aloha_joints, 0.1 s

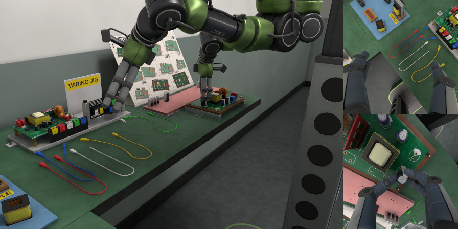R joints -44 -9 97 -36 -89 -89, 347 -43 63, -5 4 -100, -69 72 6, 12, tips 0 -14 143, 12 15 146, -12 16 146. L joints 70 -21 127 45 -95 64, 280 488 215, 30 40 -87, 73 -68 -6, 126, tips 0 75 145, 12 -74 147, -12 -74 147. Torso joints 837. Base. Camera -206 908 418, 56 -74 -37, -80 -60 1
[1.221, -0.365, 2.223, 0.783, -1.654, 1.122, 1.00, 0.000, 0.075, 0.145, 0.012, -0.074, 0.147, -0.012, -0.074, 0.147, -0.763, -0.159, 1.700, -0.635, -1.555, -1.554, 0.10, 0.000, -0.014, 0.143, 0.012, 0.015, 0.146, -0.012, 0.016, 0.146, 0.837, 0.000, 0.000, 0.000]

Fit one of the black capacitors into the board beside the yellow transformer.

[1.216, -0.362, 2.225, 0.781, -1.655, 1.129, 1.00, 0.000, 0.075, 0.145, 0.012, -0.074, 0.147, -0.012, -0.074, 0.147, -0.762, -0.155, 1.665, -0.633, -1.535, -1.542, 0.00, 0.000, 0.008, 0.133, 0.012, -0.005, 0.137, -0.012, -0.004, 0.138, 0.836, 0.000, 0.000, 0.000]
